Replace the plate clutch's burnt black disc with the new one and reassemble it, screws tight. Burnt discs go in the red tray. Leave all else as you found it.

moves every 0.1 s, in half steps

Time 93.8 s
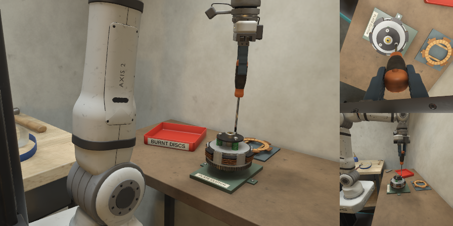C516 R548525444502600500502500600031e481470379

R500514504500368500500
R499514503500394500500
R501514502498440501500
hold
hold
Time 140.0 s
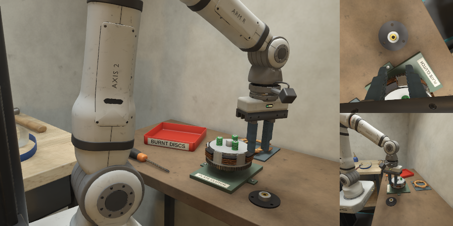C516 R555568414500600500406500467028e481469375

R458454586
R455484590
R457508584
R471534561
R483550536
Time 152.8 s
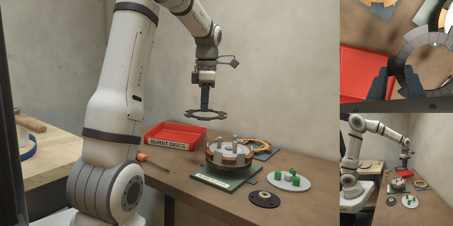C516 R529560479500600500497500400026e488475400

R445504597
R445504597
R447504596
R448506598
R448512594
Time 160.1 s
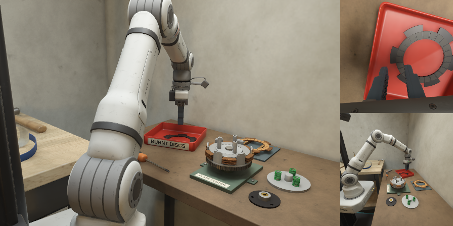C516 R513581515500600500500500400030e489491432

R579452469500468500500
R592468464500462500500
R597480462500460500500
R599482461499460498500
R599484461499460498500
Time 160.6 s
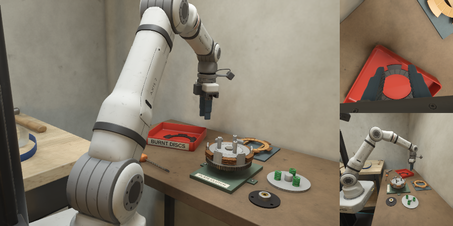C516 R536574505500600500532500405036e497489425

R599484461500458500500
R599486461500458500500
R597490462500460500500
R587508467499464498500
R573524470501470497500
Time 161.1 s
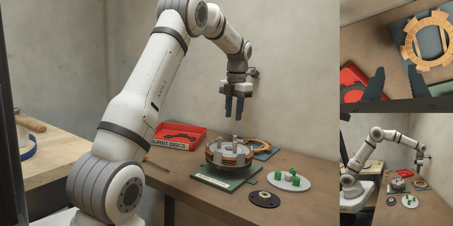C516 R559573496500600500562500421036e507491422

R544536481499482498500
R520532491500492500500
R504520500
R500508500
hold
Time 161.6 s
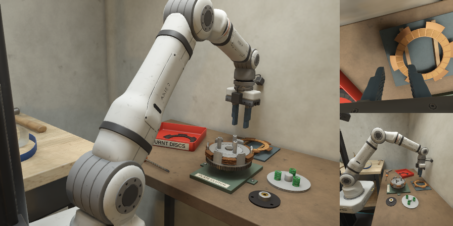C516 R564578494500600500566500425036e511493423

hold
hold
R500512500
R500526500
R502544499
R502550499
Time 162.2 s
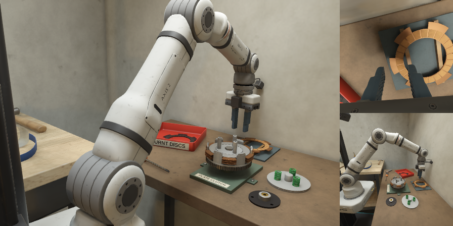C516 R564582494500600500566500425036e512494424

R501546497
R499536498
R499524498
R500518500
hold
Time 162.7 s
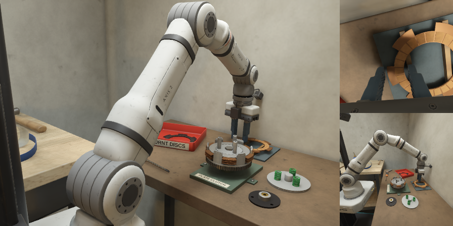C516 R564591494500600500566500425036e513496426

hold
R500500500500500500464
hold
hold
hold
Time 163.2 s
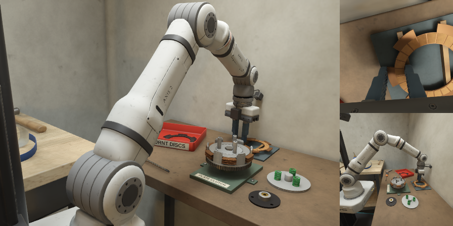C516 R564592494500600500566500425027e513496426

hold
hold
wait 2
R500486500
R497468499
R492446489
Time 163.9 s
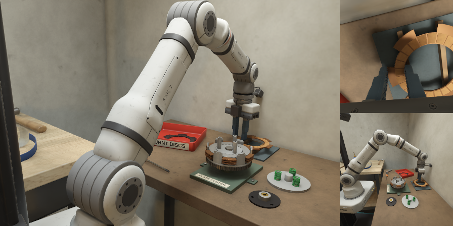C516 R564588494500600500566500425026e513495425

R484432474
R473420453
R462416437
R449424421
R445434414
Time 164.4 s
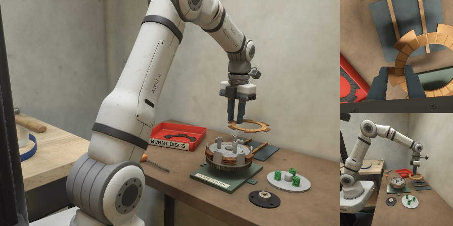C516 R556571482500600500566500425026e503483412

R442444409
R440452405
R438466401
R438480401
R447502413
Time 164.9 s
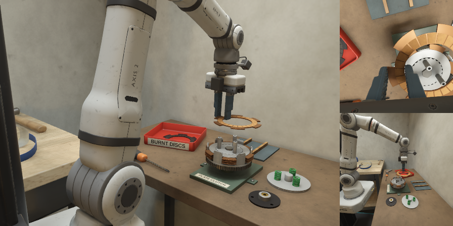C516 R539561456500600500566500425026e487472389

R456522431
R474534460
R488532482
R497518495
hold
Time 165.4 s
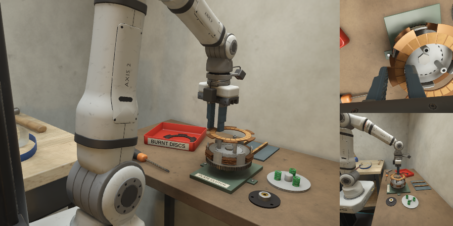C516 R535567449500600500566500425026e482470383

hold
R500500500
hold
R500504500
R500512500
R500520500
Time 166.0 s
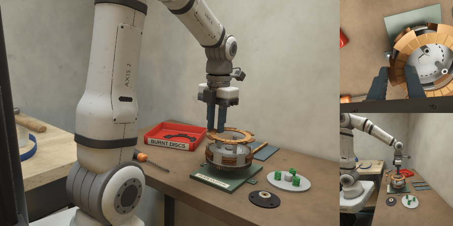C516 R535568449500600500566500425026e483470383

R500522500
R500522500
R500522500
R499522498
R499520498
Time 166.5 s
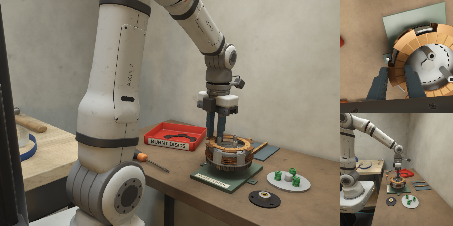C516 R534574449500600500566500425026e484471385

R500520500
R500518500
R500514500
hold
R500502500
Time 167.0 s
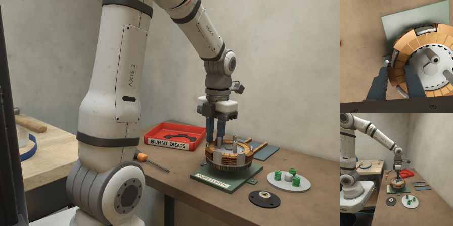C516 R534578449500600500566500425026e485471387

hold
hold
R500500500500500500510
R500500500500500500509
hold
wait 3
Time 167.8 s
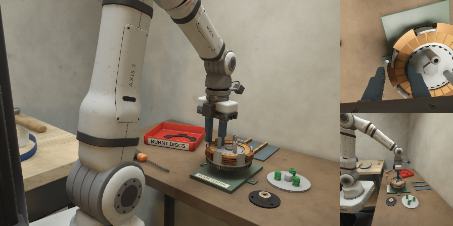C516 R534578449500600500566500425035e486471387

R500484500
R500466500
R500450500
R504444498500498500493
R520442491
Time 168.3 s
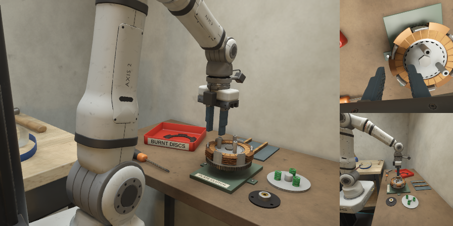C516 R535568449500600500567500426032e483470383

R543442484500496500500
R572460473500494500500
R592482464500492500500
R604504458500492500500
R606516457499492498500
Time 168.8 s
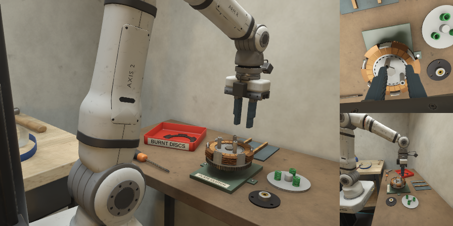C516 R552561442499600500570501429028e488471384

R604528458499492498500
R601538460499492498500
R595554461499492498500
R585564464499492498500
R569572472
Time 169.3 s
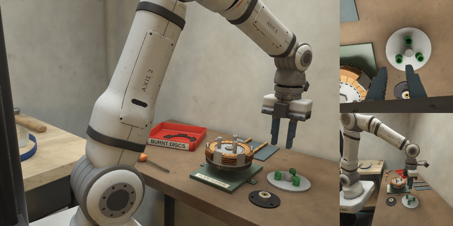C516 R578574431499600500576500435028e504476389

R550574480502496499500
R526562489
R511542494
R502520499499500498500
hold
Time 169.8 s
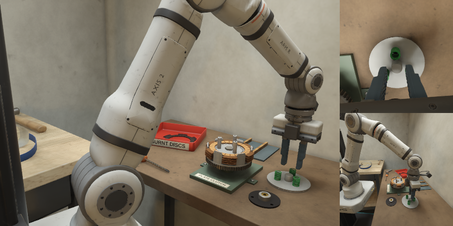C516 R583585429500600500576500436028e513480391

hold
hold
hold
R500514500
R499528498
R499536498
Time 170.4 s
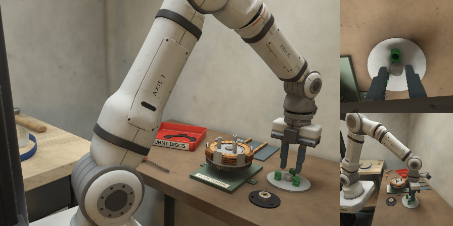C516 R583588429500600500576500436028e513480392

R499534498
R500528500
R500520500
R500508500
hold
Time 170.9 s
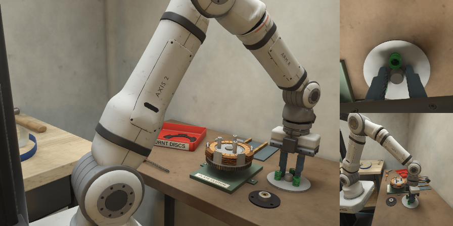C516 R583594428500600500576500436028e516482393

R500500500
R500500500500502500472
hold
R500500500500500500500
hold
hold
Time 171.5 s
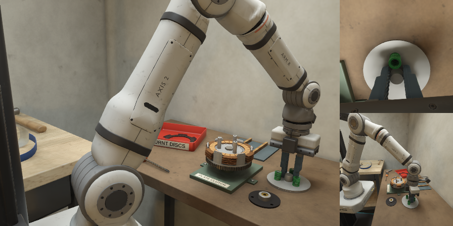C516 R583594428500600500576500435020e516482393

hold
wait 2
R500488500
R500474500
R498454501
R494438501
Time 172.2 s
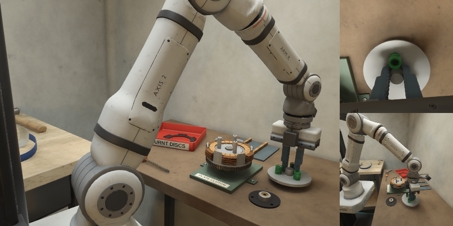C516 R583588429500600500576500435020e514481392

R484424504
R474412507
R461408512
R451412515
R440426519
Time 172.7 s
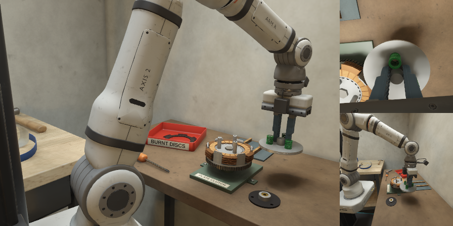C516 R574567431501600500576500435020e502475387

R430440522
R416454525
R406464528
R403480527
R413494524
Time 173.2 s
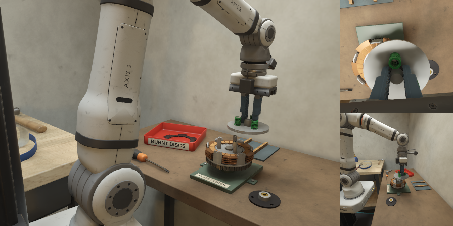C516 R555558437501600500576499435020e486471382

R433514520
R453528514
R474532507
R490526503
R497514499
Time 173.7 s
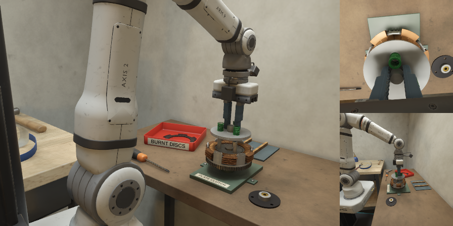C516 R544564440500600500576500435020e483470380

hold
R500498500
hold
hold
hold
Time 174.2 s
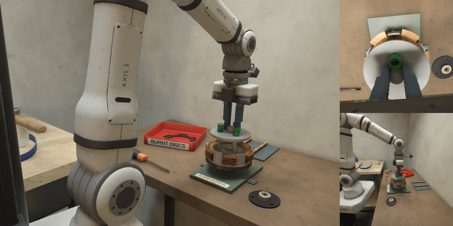C516 R544565440500600500576500435020e483470380

R499508498
R500518500
R500526500
R500524500
R499524498
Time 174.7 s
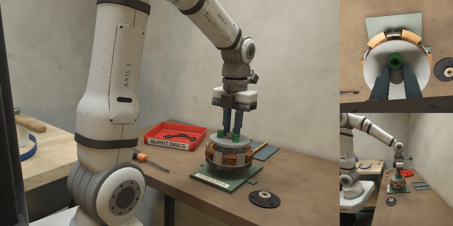C516 R544570440500600500576500435020e484470382

R500524500
R500522500
R500520500
R499512498
hold
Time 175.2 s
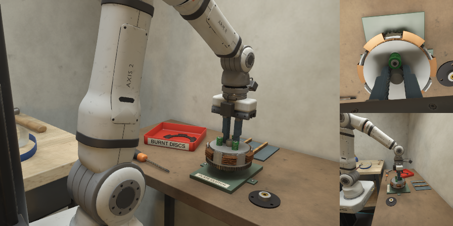C516 R544574440500600500576500435020e486471383

hold
hold
R500500500500500500510
R500500500500500500508
hold
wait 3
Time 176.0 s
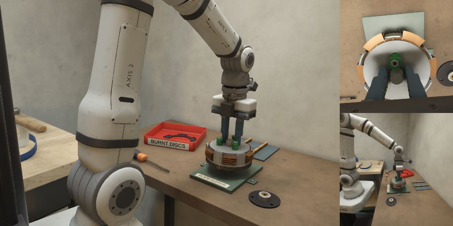C516 R544574440500600500576500435028e486471383

R500484500
R500466500500502500500
R501446497500506500500
R504440491500516500514
R513446477500542500500
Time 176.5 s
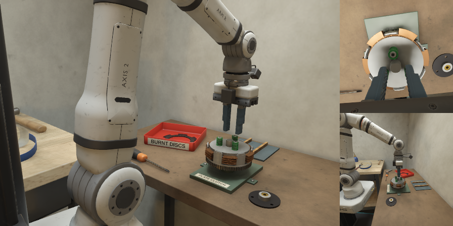C516 R545565439500600500573500432028e483470380

R518462461498570501500
R523484449498588501500
R524498447500592500500
R524508447500594500500
R524510447500594500500
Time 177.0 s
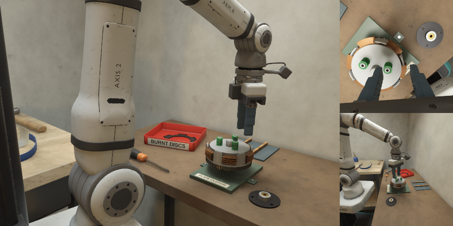C516 R550561427500600500503500400042e480469376

R524516447498592501500
R524522447500592500500
R523532449500590500500
R522540448500588500500
R521546450498586501500
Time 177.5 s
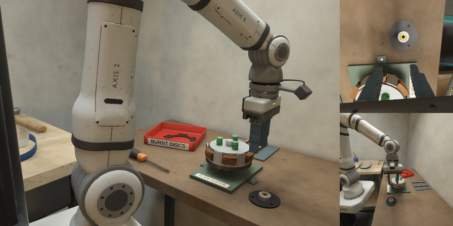C516 R556569413500600501432500427042e482469375

R520552453498582501500
R518562461497570499500
R513566468499554498500
R508556480499532498500
R502540492500514500500
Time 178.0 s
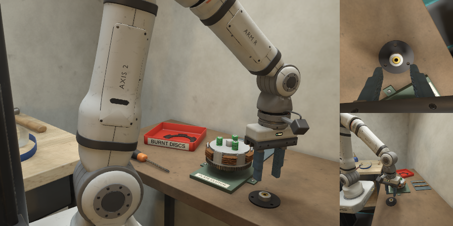C516 R559582406500600500406500465042e489470377

R501522497500504500500
R500508500
hold
hold
hold
R500514500
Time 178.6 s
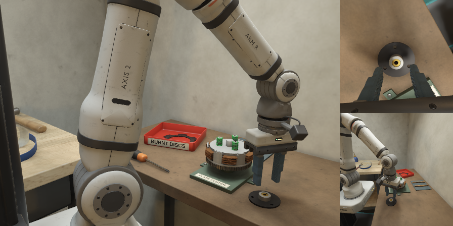C516 R559585405500600500406500467042e491471378

R500530500
R500540500
R500538500
R498530501
R500522500
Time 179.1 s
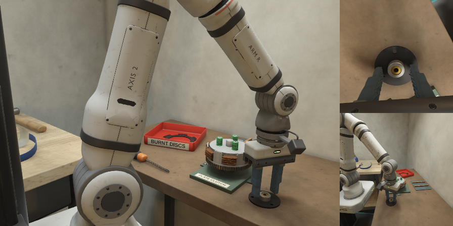C516 R559593405500600500406500467042e496472380

R500512500
hold
hold
R500498500500500500460
R500498500500500500460
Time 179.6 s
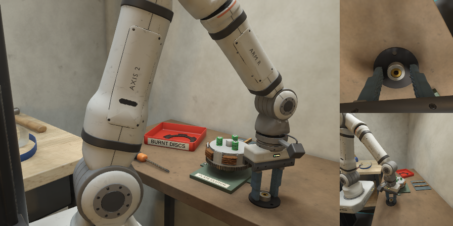C516 R559595405500600500406500467038e497472380

R500500500500500500460
R500500500500500500467
hold
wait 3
R500484500
R499464503
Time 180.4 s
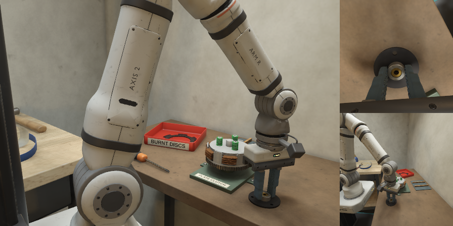C516 R559595405500600500406500467026e496472380

R496434509
R492412518
R485398531
R479396545
R471404561
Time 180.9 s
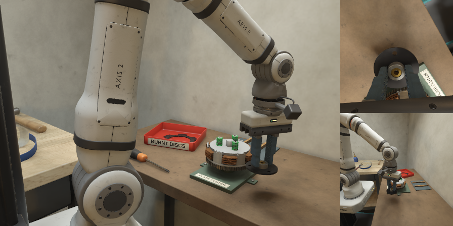C516 R557576410500600500406500467026e484470376

R464416573
R456436587
R453458595
R456490592501498502500
R463516579
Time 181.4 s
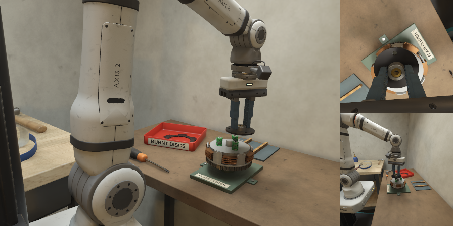C516 R546559432500600500406500466026e480469376

R476532549
R489534522
R497522504
hold
R500500500
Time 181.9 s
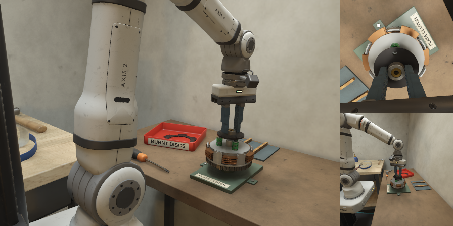C516 R543565439500600500406500466026e482470380

hold
hold
R500508500
R498514501
R498512501
hold
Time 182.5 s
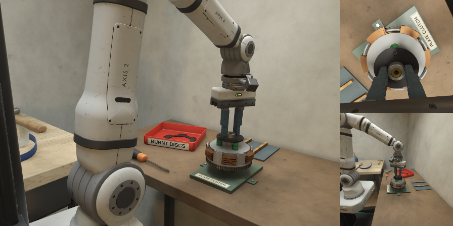C516 R543567439500600500406500466026e483470380

hold
R500500500500500500514
hold
hold
hold
hold
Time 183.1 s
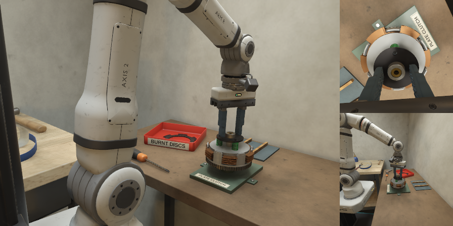C516 R543568439500600500406500466040e483470380

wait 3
R500488500
R500474500
R495458503500498500500
R481454508500494500480
R455464522500484500500
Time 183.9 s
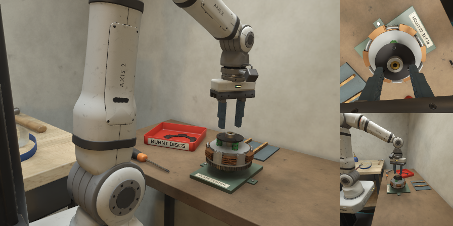C516 R543562439500600500406500465040e480470378

R427482532500476500500
R406504541500468500500
R400516542500466500500
R399524545500466500500
R399526545501466502500
